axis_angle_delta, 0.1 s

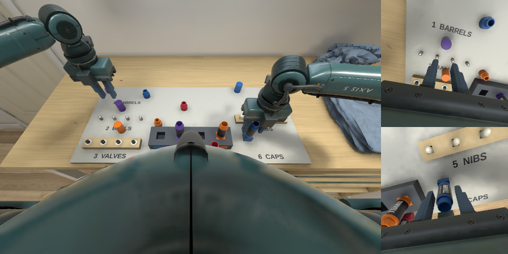R 353 -203 75, 0 0 -100, -3 -100 0, 42. L 459 281 125, 1 0 -100, 1 -100 0, 26. Base. Head 0 57. Camera 99 0 480, 54 0 -84, 0 -100 0

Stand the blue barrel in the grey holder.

right gripper: 0.2
base: 0.0 0.0 0.0
